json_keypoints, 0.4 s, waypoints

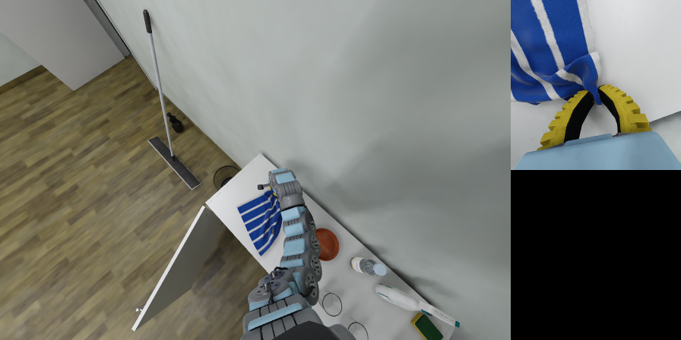R 465 -229 826, 0 0 -100, 100 8 0, 13. Base. Head -25 69. Camera 271 -24 1810, 33 -15 -93, -42 -91 0
{"arm": {"points": [465.3, -228.8, 946.0, 448.4, -230.3, 826.0, 481.3, -227.5, 825.9]}, "base": [0.0, 0.0, 0.000], "head": [-0.433, 1.200]}

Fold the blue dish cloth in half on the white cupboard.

{"arm": {"points": [463.9, -228.9, 949.0, 450.3, -230.2, 829.1, 476.5, -228.0, 829.0]}, "base": [-0.2, -0.1, 0.000]}
